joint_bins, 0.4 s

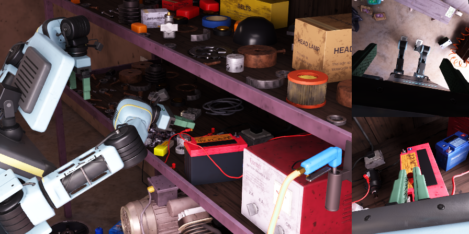R joints 149 9 -103 79 -136 82 -89, 736 -67 202, 89 -28 -36, -30 -95 0, 11. L joints 170 23 -83 83 -49 115 -108, 422 108 329, -1 -1 -100, 0 -100 1, 110. Torso joints 255. Camera -207 -1604 977, 46 80 -38, 86 -50 -1

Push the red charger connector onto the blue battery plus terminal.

129 147 123 114 129 125 118 0 128 128 128 128 128 128 128 255 128
